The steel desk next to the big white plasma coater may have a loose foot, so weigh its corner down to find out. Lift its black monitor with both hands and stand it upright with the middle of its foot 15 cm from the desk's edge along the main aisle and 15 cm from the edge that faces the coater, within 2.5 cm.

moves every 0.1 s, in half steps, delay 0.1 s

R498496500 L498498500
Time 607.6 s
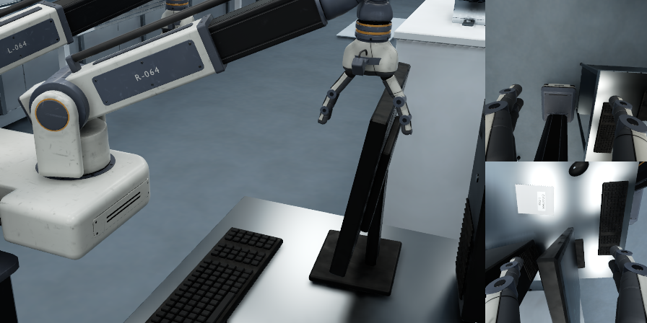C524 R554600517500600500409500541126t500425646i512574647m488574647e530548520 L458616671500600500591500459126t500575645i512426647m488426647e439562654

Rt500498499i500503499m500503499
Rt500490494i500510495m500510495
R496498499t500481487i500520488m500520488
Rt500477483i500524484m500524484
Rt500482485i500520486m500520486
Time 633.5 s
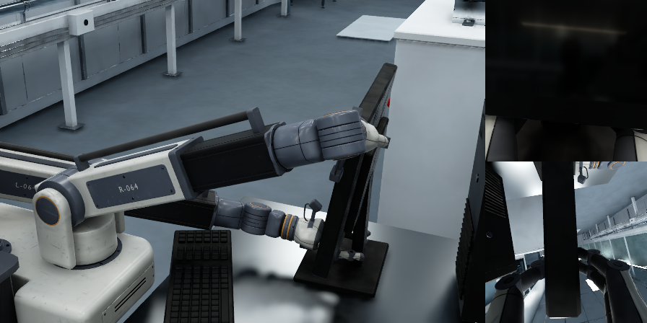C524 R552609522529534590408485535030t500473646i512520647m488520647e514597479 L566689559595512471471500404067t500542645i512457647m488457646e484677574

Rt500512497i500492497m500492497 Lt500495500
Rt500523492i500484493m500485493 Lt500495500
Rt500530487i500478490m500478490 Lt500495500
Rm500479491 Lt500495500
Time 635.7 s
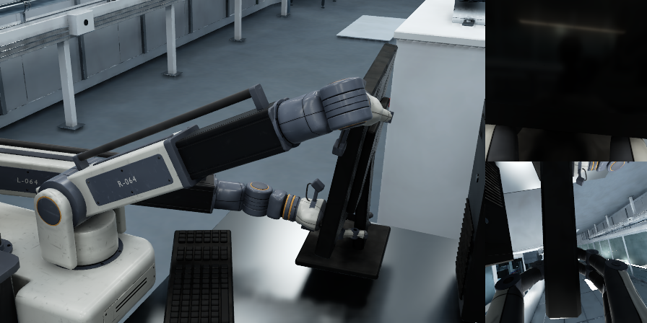C524 R552597522528534590408484535026t500475645i512518647m488518646e515586479 L567677559595513472471499404054t500531645i512460646m488460646e483665574

R489490502500500498500 L488472510500500498500
R481490512500498498500 L477472522500496498500
R470490528500492498500 L461472541500492498500
R460490545500488498500 L445470558503488496500
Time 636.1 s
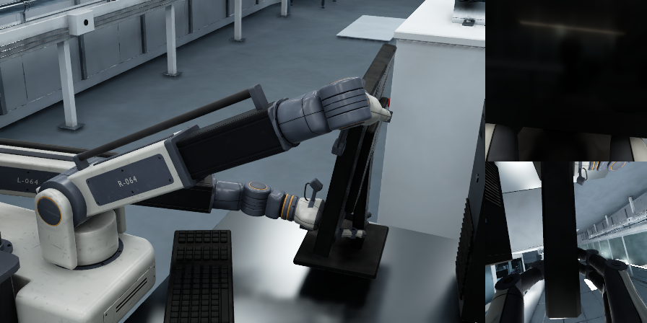C524 R551597523527534590407484534026t500475645i512518647m488518646e515586480 L565677560595513473473499404054t500531645i512460646m488460646e481665575

R454490556500486498500 L434472570503486496500
R451490559500486498500 L432472572500486498500
R453492558502486500500 L432474570500486498500
R453494558502486500500 L432474570500486498500
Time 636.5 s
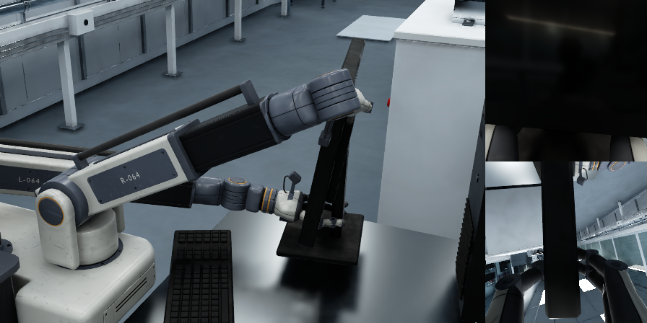C524 R543597535518534592404485525026t500475645i512518647m488518646e512587488 L554677572598513482482499402054t500531645i512460646m488460646e469665580

R453494558500486498500 L433478568502486498500
R453496558500486498500 L435480566502486498500
R458500555500486500500 L437486558500488498500
R461506551500488500500 L442494553500490498500
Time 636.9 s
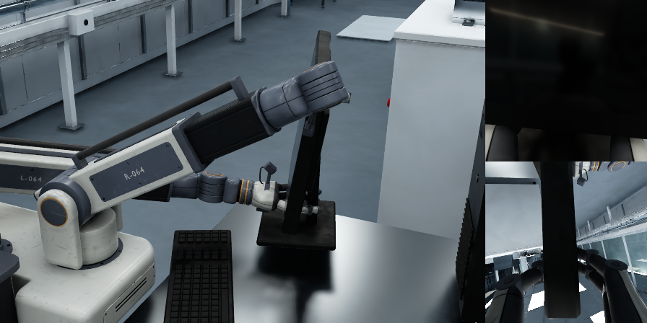C524 R535597547509534594402485515026t500475645i512518646m488518646e508588498 L541677587599513493493500400054t500531645i512460646m488460646e456664586

R467514542500490500500 L450504543502492498500
R473522531500494498500 L462512533502494498500
R482528519500496498500 L474520519502496500500
R488528508 L484522509
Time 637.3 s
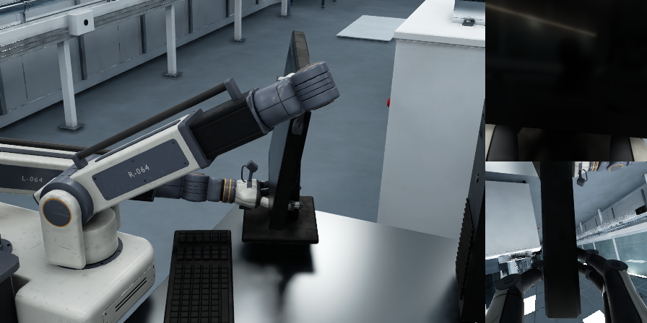C524 R529601557501534594401485507026t500475645i512518647m488518646e506592506 L532680597599512500500499400054t500531645i512460646m488460646e447668591

R493526503500500500500 L489520502
R494522499 L492516500
R495516497 L494512499
R495510495 L495504497
